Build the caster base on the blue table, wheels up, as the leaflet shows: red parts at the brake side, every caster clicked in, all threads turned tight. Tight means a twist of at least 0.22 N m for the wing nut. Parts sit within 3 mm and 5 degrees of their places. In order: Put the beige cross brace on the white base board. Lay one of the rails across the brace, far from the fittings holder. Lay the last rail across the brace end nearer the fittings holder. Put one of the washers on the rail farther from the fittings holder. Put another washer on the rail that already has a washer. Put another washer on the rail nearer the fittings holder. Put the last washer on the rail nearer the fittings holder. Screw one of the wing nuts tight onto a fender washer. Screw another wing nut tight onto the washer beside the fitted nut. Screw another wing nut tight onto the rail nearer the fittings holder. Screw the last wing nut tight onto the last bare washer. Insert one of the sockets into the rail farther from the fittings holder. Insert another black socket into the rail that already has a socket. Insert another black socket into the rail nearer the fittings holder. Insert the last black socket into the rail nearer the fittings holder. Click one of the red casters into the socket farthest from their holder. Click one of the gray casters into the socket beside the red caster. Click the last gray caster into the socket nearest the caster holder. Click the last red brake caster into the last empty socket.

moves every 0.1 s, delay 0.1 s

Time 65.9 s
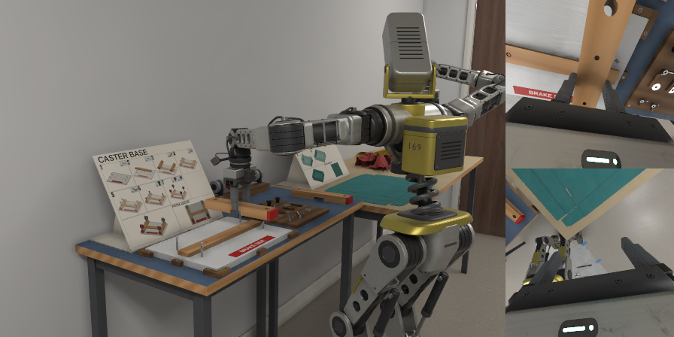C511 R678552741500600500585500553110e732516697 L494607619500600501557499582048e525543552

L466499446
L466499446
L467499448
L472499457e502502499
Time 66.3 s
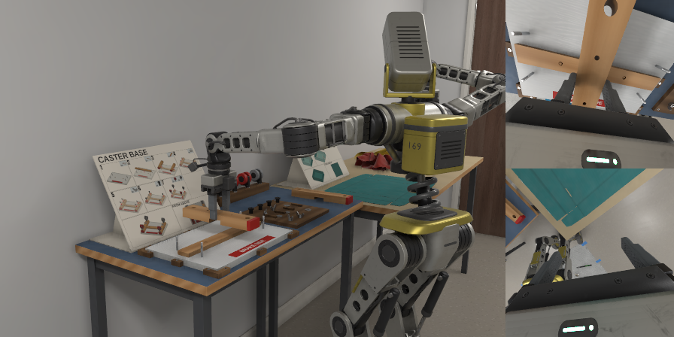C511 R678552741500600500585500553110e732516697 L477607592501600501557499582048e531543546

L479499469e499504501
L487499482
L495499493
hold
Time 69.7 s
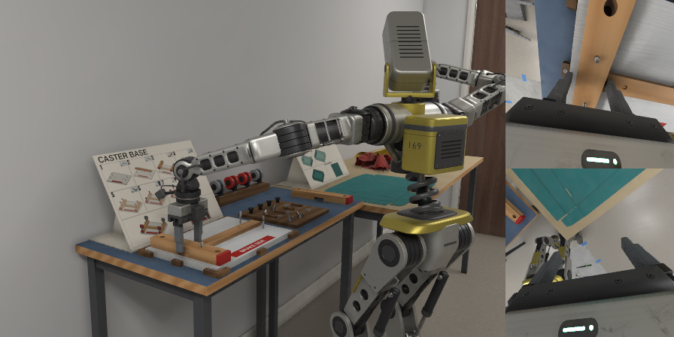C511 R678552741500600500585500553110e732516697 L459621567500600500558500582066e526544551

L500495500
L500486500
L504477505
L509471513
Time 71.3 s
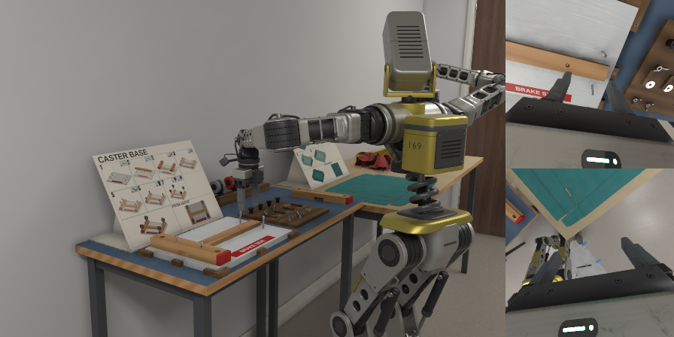C511 R678552741500600500585500553110e732516697 L502609627500600500557501582066e520541556

L539502556
L539502556
Re500500500 L539502556500499500500e475500565
L539503556e481499570
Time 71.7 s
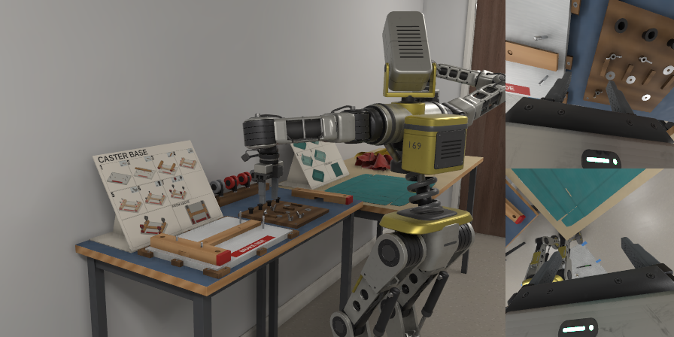C511 R678552741500600500585500553110e732516697 L519610651500600499557500582066e507543578

L538503556e488500570
L539504555e497504572
L539503556e504503571
L539503556e511505568
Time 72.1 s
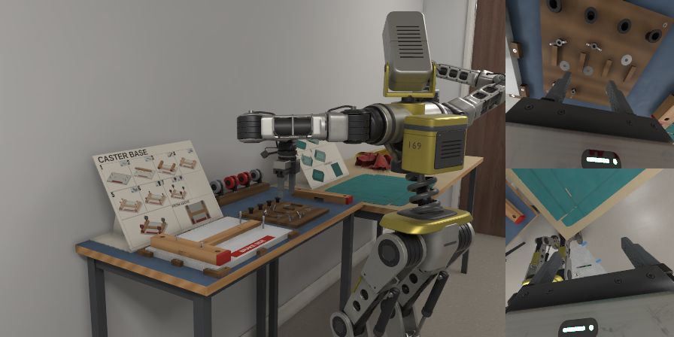C511 R678552741500600500585500553110e732516697 L536611675499600499556501583066e502543610

L539503556e518504566
L539504556501499499500e524504562
L538503556
L538503556
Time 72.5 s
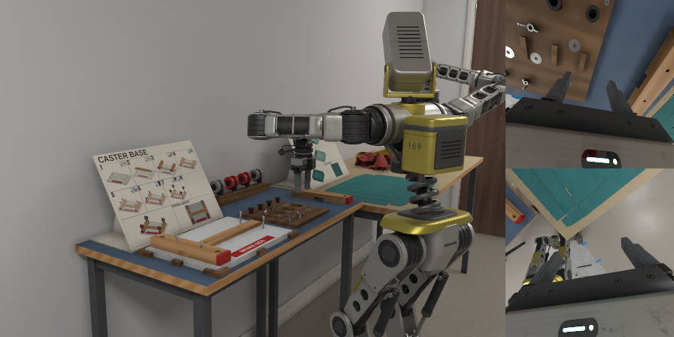C511 R678552741500600500585500553110e732516697 L553612699500600499555501583066e510545639

L538504555
L537503554
L530502545
L521502533
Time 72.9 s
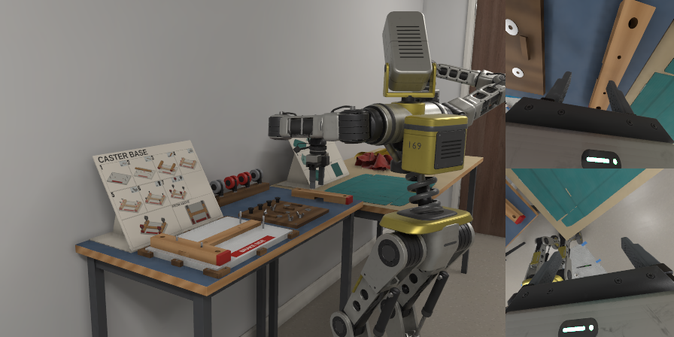C511 R678552741500600500585500553110e732516697 L570614722500600499555501583066e528548661

L511502519e519498514
Le506497504
L499500502
hold
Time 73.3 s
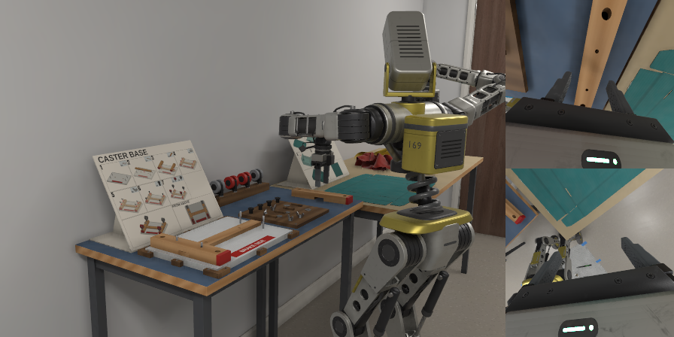C511 R678552741500600500585500553110e732516697 L575614729500600499555500583066e537549668

L500500500
hold
L500501500
L500508502500499501500
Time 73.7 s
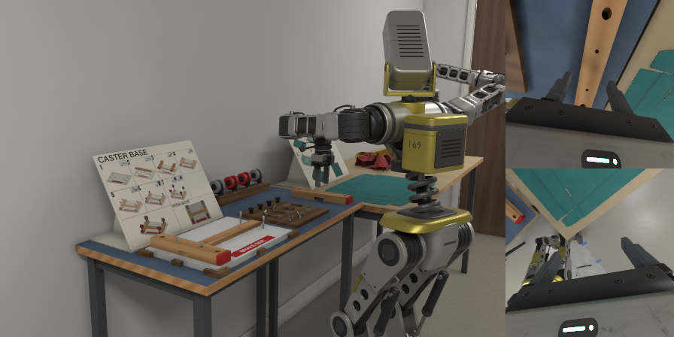C511 R678552741500600500585500553110e733516698 L574614729500600500555500583066e537549668

L501516503
L501521502
L500522501501500500500
L499517500
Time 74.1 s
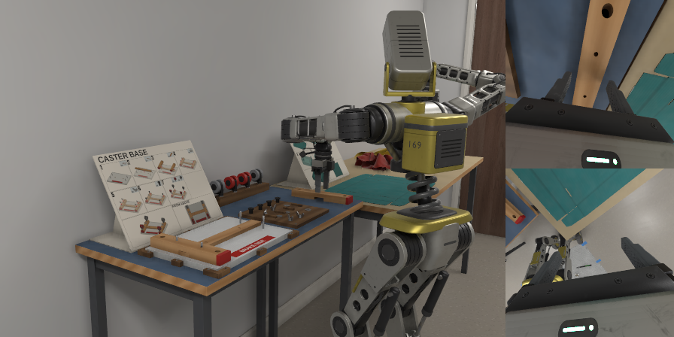C511 R678552741500600500585500553110e733516698 L575621730500600500555501584066e539552669

L500510500
L500504500
hold
hold
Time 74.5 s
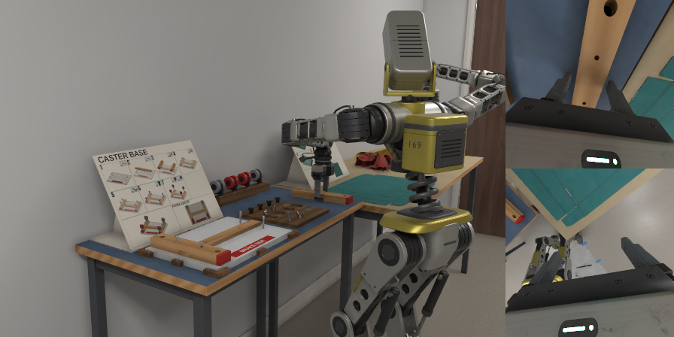C511 R678552741500600500585500553110e733516698 L575625730500600500555500584066e539555669

L500500500500500500460
L500500500500500500460
L500500500500500500460
L500500500500500500490
L500500500500500500490
L500494500500500500490
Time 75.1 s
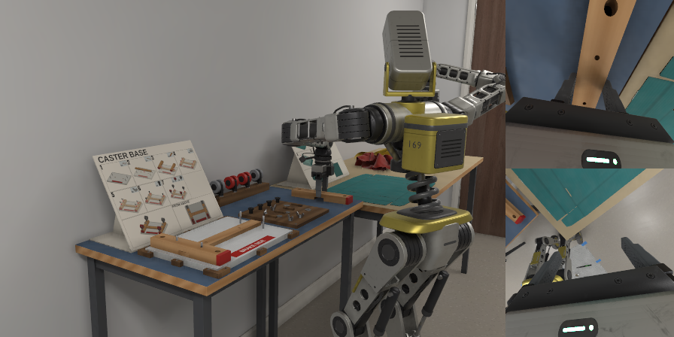C511 R678552741500600500585500553110e733516698 L575625730499600500555500584048e539555669

L500484500
L497470496
L492457489e481475491
L482460476e471475483
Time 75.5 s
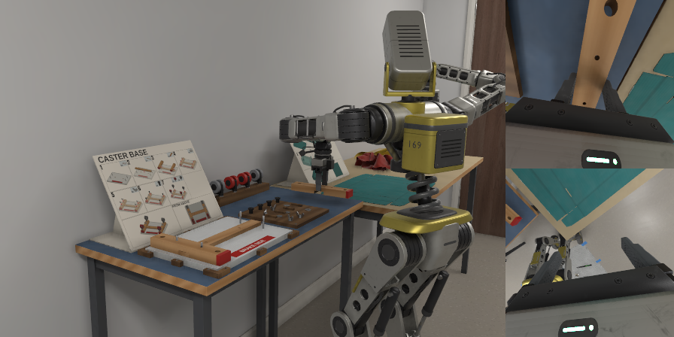C511 R678553741500600500585500553110e733516698 L574619729499600500555500584048e537552668

L473475461e461484470
L466489450e455492457
L462496445499501499500e457494451
L461499444
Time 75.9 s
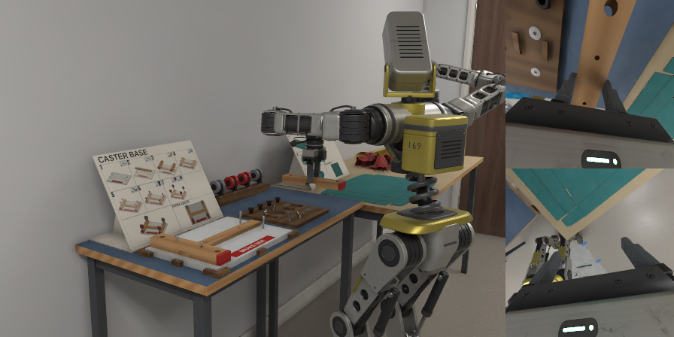C511 R678552741500600500585500553110e732516698 L562607711500600501555499584048e521544656

L461501443499501500500
L460500444
L461500443
L461500443499501500500
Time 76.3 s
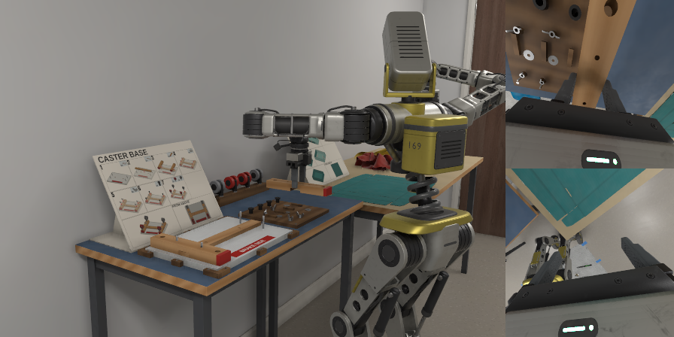C511 R678552741500600500585500553110e732516698 L544607687500600501556499583048e506543631

L461501443e492496430
L461501443
L461500443
L461500444499501500500
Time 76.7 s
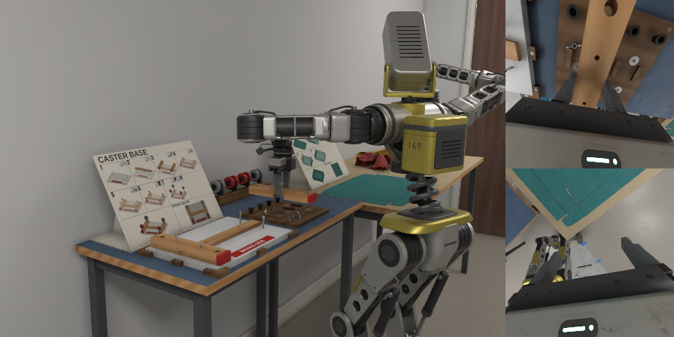C511 R678552741500600500585500553110e732516698 L528607663500600501557499582048e502542600

L462500446
L469500454
L477500467
L487500481
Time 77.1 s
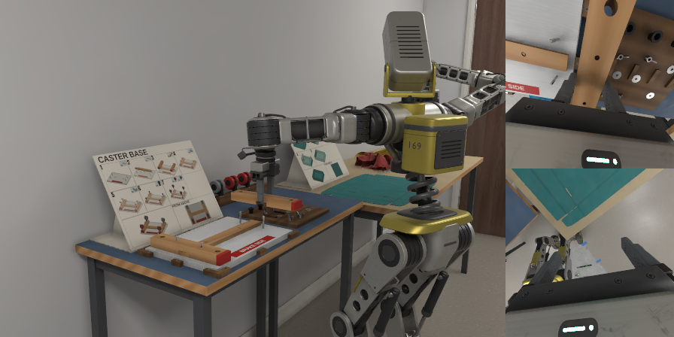C511 R678552741500600500585500553110e732516698 L513607642500600500558499582048e510542572

L495500492
hold
hold
L495500494
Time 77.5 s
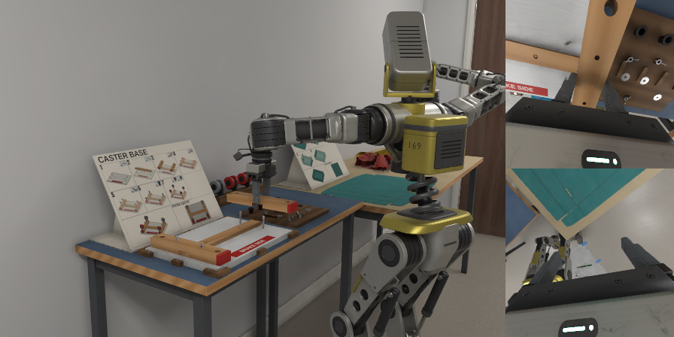C511 R678552741500600500585500553110e732516698 L511607639500600500558500582048e512542567

L490501486
L486502480
L484503478
L486504481
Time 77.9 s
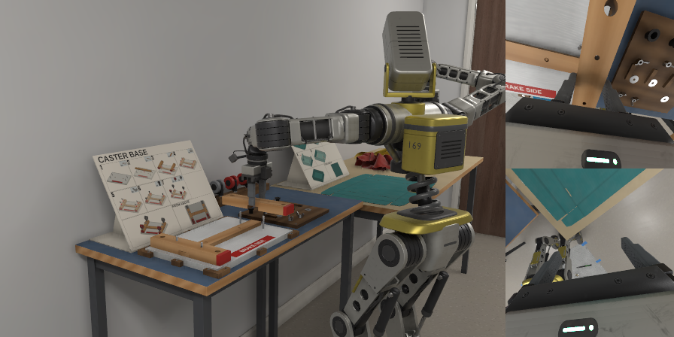C511 R678552741500600500585500553110e732516698 L506608633500600500558500582048e515542563

L491505487
L496507493
L499508497
L500511500
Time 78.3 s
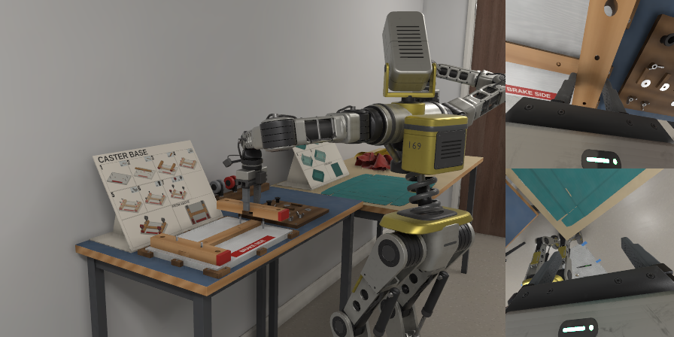C511 R678552741500600500585500553110e732516698 L503611628500600500558500582048e518541559

L500515501
L500517500
L500516500
L500514500
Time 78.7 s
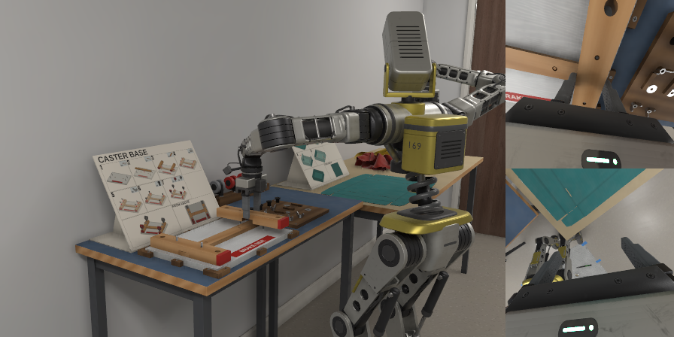C511 R678552741500600500585500553110e732516698 L503616628500600500558500582048e517542560

L500511500
L500505500
hold
hold
L500500500500500500500
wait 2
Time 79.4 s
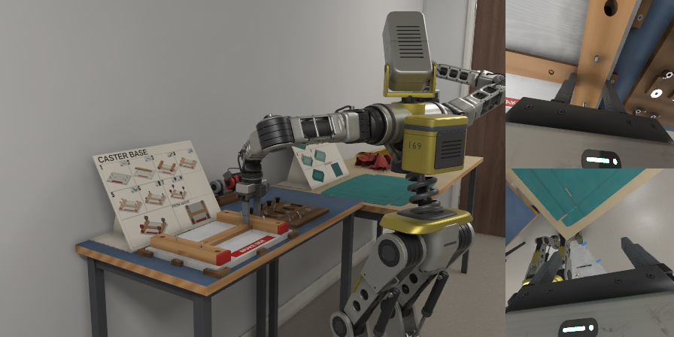C511 R678552741500600500585500553110e732516698 L502621628500600500557500582048e516542561

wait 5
L500500500500500500512
hold
hold
hold
L500498500
L500491500
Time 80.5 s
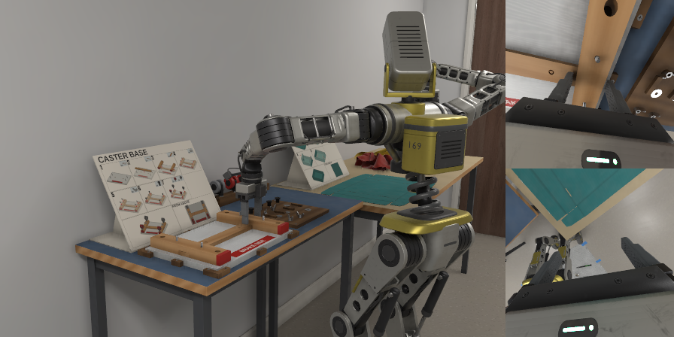C511 R678552741500600500585500553110e732516698 L502621628500600500557500582060e516542561

L501482501
L505474505
L511472511
L520482521
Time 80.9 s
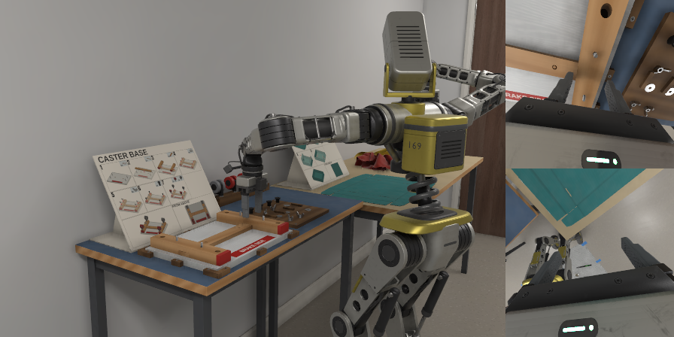C511 R678552741500600500585500553110e732516698 L503614629500600500557500582060e517541560

L530495531
L538503539
L543505544
L545507546500500499500
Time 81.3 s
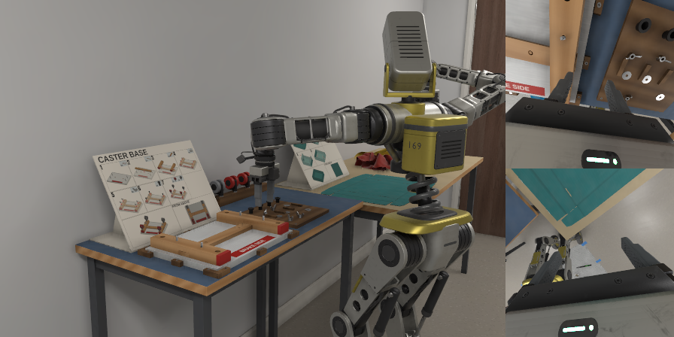C511 R678552741500600500585500553110e732516698 L516610641499600500558500582060e511542570

L546509546e480507566
L545510545
L544509545
L544509544
